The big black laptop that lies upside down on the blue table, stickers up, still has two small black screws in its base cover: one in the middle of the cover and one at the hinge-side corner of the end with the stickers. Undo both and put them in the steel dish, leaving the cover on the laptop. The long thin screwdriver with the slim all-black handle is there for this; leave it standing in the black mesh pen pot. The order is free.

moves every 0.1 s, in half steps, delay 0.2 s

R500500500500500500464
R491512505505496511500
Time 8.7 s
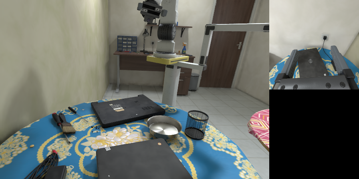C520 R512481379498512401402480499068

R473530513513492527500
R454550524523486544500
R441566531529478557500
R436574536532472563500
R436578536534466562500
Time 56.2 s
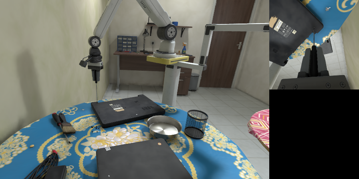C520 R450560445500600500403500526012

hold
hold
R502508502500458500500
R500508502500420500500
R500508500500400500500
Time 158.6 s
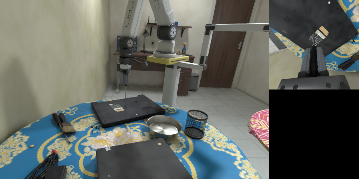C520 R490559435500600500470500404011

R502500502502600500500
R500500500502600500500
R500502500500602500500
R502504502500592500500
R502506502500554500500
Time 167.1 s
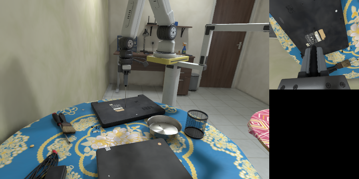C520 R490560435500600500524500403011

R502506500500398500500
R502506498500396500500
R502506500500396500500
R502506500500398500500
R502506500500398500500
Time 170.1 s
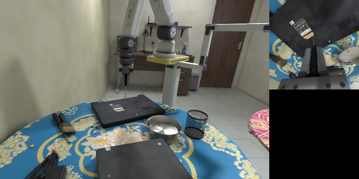C520 R490559434500600500600500492011

R498500500502600500500
R498500500502600500500
R498500500500600500500
R500500502500600500500
R500500502500600500500
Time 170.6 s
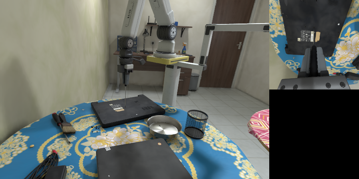C520 R490559434500600500556500417011

R500500502500600500500
R500500502500602500500
R500500502500602500500
R500500502500600500500
R500498502500600500500
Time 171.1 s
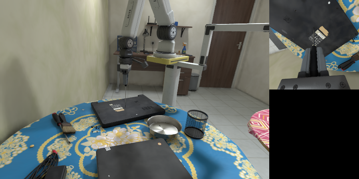C520 R490560435500600500470500405011

R500498500500600500500
R502500500502600500500
R502502500502600500500
R502504502500592500500
R502506502500556500500
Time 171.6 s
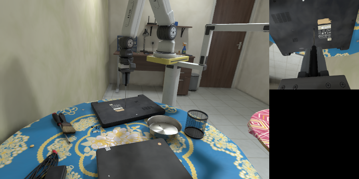C520 R490559435500600500407500463011

R502506502500518500500
hold
hold
R500506500500458500500
R498506500500418500500
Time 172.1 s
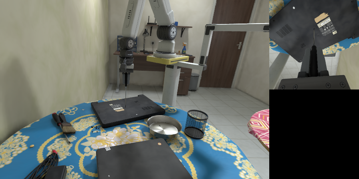C520 R491560435500600500400500496011

R498506500500400500500
R498506500500398500500
R500506500500398500500
R500506500500398500500
R500506500500398500500
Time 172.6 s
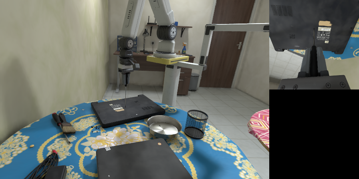C520 R490560435500600500433500426011

R500506498500398500500
R500506498500396500500
R502506498500396500500
R502506500500398500500
R502506500500398500500
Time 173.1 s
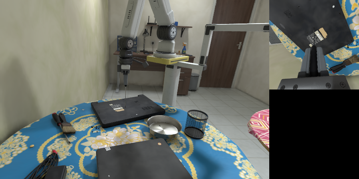C520 R490560435500600500507500400011

R502506500500398500500
R502506500500398500500
R502506500500398500500
R502506500500398500500
R502506500500396500500
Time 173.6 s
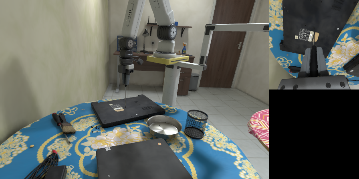C520 R490560434500600500582500442011

R502506502500396500500
R502506502500398500500
R502506502500398500500
R502506502500398500500
R502506502500398500500
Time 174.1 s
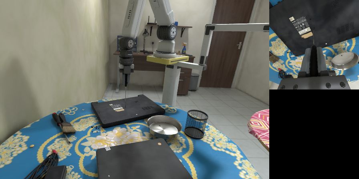C520 R490560434500600500596500527011

R502506502500398500500
R502506502500396500500
R502506502500396500500
R502506504500398500500
R502506504500398500500
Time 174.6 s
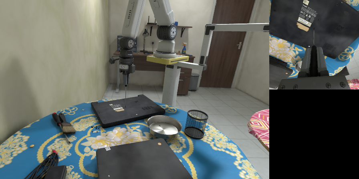C520 R491560434500600500539500592011

R500504502500418500500
R500498500500456500500
R500496500500506500500
R500496498500556500500
R500498498502588500500
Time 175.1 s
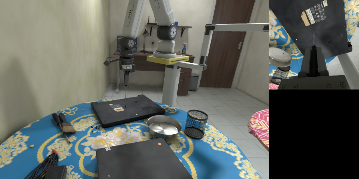C520 R491560435500600500479500598011

R498500498502598500500
R498500498500600500500
R500500498500600500500
R500500498500600500500
R500500500500600500500
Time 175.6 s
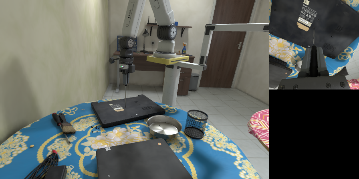C520 R491559434500600500554500584011

R498500500500602500500
R498500500502600500500
R498500498502600500500
R500500500500600500500
R500500500500600500500
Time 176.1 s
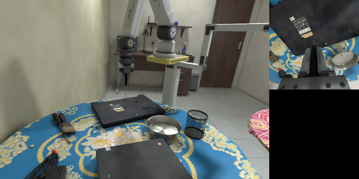C520 R490559434500600500600500501011

R498500502500600500500
R498500500500600500500
R498500502500602500500
R498500502500602500500
R500500502500600500500
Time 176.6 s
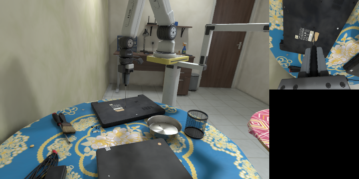C520 R490559434500600500570500429011

R500500500500600500500
R500500500500600500500
R500500502500600500500
R500500502500600500500
R500500502500600500500
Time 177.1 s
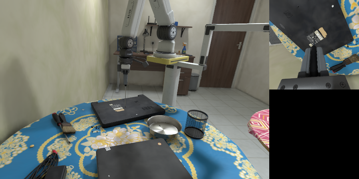C520 R490559435500600500479500402011

R500500502500600500500
R500500502500602500500
R502500500500602500500
R502500500500602500500
R502502500500590500500
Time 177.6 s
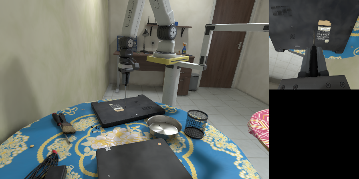C520 R490559435500600500415500448011

R500506500500554500500
R502506502500516500500
R502506502
hold
hold
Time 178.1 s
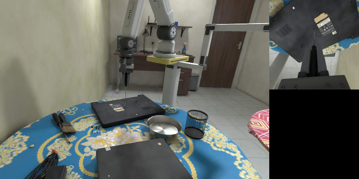C520 R490560435499600500400499495011

hold
R500506500502460498500
R500506500502420498500
R500506500500400500500
R500506502500398500500
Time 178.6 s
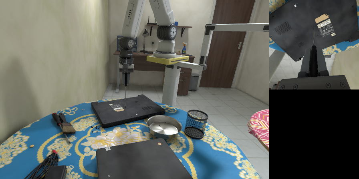C520 R490560435500600500402500478011

R500506500500398500500
R500506500500398500500
R500506500500398500500
R500506500502398500500
R500506500502398500500
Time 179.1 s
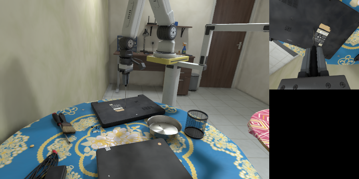C520 R490560435500600499455499411011

R500506500500398500500
R500506500500398500500
R502506500500396500500
R502506500500396502500
R502506500500398502500
